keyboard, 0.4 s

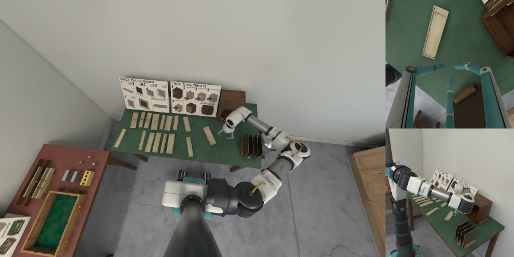R 251 1069 405, 0 100 1, 98 0 20, 30, tips 0 -22 200, 18 10 199, -18 10 199. Base. Camera 1180, 0 92 40, 100 0 0

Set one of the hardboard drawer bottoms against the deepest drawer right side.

> d63 r50 s28 e6 x7 thumb 0 4 -1 index -3 -2 -1 middle 2 -2 -1
